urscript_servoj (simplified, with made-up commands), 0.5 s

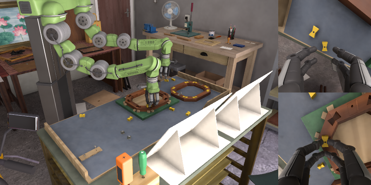R joints 0 22 38 47 130 135 12, 612 -195 948, 0 0 -100, -48 88 0, 5, tips 18 -9 146, 18 13 146, -18 5 144, -18 -7 144. L joints 7 34 40 18 143 113 -145, 651 270 933, 0 0 -100, -19 -98 0, 41, tips 18 29 147, 18 -29 146, -18 -29 147, -18 28 147. Torso joints 774. Base. Camera 759 -1353 1633, -17 87 -46, 98 18 -2
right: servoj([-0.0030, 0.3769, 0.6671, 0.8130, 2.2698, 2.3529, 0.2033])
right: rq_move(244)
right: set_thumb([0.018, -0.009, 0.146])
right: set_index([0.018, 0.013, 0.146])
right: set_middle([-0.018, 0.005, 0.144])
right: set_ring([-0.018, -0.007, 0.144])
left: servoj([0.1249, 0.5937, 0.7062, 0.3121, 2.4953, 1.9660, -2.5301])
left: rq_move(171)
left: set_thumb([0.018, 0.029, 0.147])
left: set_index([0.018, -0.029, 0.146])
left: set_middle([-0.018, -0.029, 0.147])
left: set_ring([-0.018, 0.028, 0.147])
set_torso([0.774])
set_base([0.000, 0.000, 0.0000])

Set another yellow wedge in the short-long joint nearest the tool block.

right: servoj([-0.0029, 0.3754, 0.6510, 0.8195, 2.2838, 2.3326, 0.2174])
right: rq_move(255)
right: set_thumb([0.018, 0.001, 0.142])
right: set_index([0.018, -0.002, 0.140])
right: set_middle([-0.018, -0.002, 0.140])
right: set_ring([-0.018, 0.001, 0.140])
left: servoj([0.1238, 0.5927, 0.7067, 0.3126, 2.4949, 1.9664, -2.5292])
set_base([0.000, 0.000, 0.0002])
